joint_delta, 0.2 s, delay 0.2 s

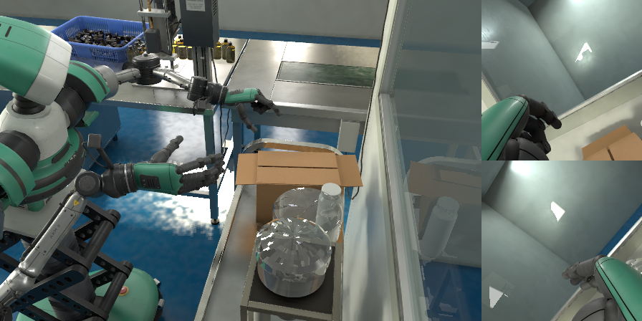R joints 48 58 -20 135 29 -45 135, 535 -121 1205, 49 87 5, 87 -50 2, 96, tips 15 -12 123, 21 106 124, 4 106 125, -13 107 122, -28 104 102. L joints 67 71 -52 121 19 -54 73, 621 269 1045, 65 -3 -76, -76 -12 -64, 51, tips 15 -1 124, 15 -91 125, 6 -44 74, -10 -40 66, -21 -39 59. Torso joints 201. Camera 774 -823 1736, -16 78 -61, 98 20 -1

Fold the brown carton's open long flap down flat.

R500500500500500499500500 L505506505511513492495499t500500500i500500500m500500500r500500500l501500499
